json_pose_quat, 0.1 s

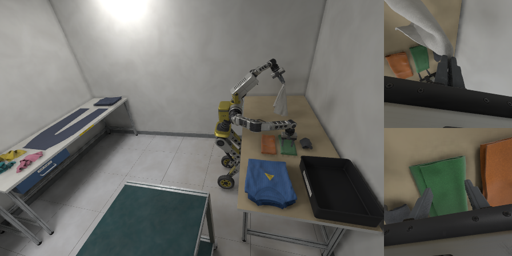R 490 -351 872, 0 0 -100, -100 1 0, 62. L 472 116 1258, 53 -25 -81, 80 -17 58, 4. Base. Camera 148 -1687 1913, -29 79 -54, 96 26 -13
{"right": {"position": [0.490, -0.351, 0.872], "rotation": [0.002, 0.705, -0.709, 0.001], "gripper": 0.062}, "left": {"position": [0.472, 0.116, 1.258], "rotation": [0.274, 0.753, 0.581, 0.140], "gripper": 0.004}, "base": [0.000, 0.000, 0.000]}

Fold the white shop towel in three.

{"right": {"position": [0.490, -0.351, 0.873]}, "left": {"position": [0.472, 0.108, 1.258], "rotation": [0.278, 0.745, 0.590, 0.137], "gripper": 0.002}}
